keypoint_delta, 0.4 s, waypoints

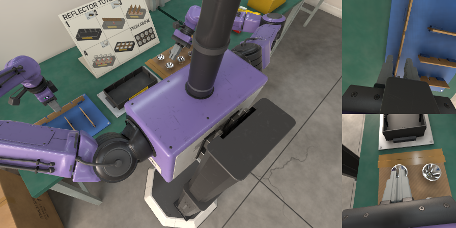R 27 667 741, -47 71 -53, -75 0 66, 4. L -463 665 435, 0 100 0, 68 0 -73, 26. Base. Camera 726, 2 86 52, 100 -3 0

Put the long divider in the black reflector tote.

R500500500504500497497500503 L502529501 B500500500
